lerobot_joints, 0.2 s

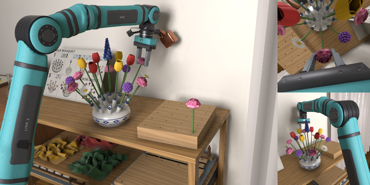R joints -63 17 76 6 96 8, 372 665 247, -16 -11 -98, -82 57 7, 49. Base. Camera 740 -611 570, -28 90 -34, 96 28 -6
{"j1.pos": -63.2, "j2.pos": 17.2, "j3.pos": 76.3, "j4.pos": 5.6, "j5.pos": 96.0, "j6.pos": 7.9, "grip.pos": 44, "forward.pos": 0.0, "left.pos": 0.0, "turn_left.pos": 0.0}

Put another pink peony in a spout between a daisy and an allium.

{"j1.pos": -63.4, "j2.pos": 16.1, "j3.pos": 79.4, "j4.pos": 5.6, "j5.pos": 94.0, "j6.pos": 7.8, "grip.pos": 36, "forward.pos": 0.0, "left.pos": 0.0, "turn_left.pos": 0.0}
